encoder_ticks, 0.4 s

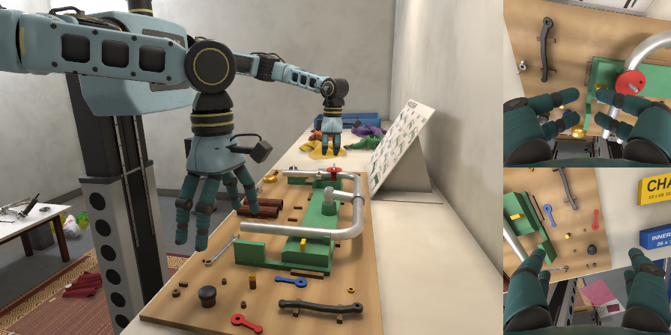R joints 80 83 -92 115 -96 80 -42, 397 -376 165, -1 0 -100, -26 -96 0, 112, tips 19 -66 131, 19 66 131, -19 66 131, -19 -66 131. L joints 76 48 -93 82 -94 77 -50, 513 262 109, -6 -2 -100, 10 -99 1, 18, tips 19 17 109, 19 -17 109, -19 -17 109, -19 17 109. Torso joints 748. Base. Camera 585 -776 364, -31 91 -26, 95 30 -6
2961,2994,999,3361,950,2960,1573,112,19,-66,131,19,66,131,-19,66,131,-19,-66,131,2917,2594,985,2976,981,2926,1477,18,19,17,109,19,-17,109,-19,-17,109,-19,17,109,748,0,0,2048

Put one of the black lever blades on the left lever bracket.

2959,2993,997,3360,949,2958,1572,112,19,-66,131,19,66,131,-19,66,131,-19,-66,131,2858,2567,986,2748,988,2834,1209,18,19,17,109,19,-17,109,-19,-17,109,-19,17,109,750,0,0,2048
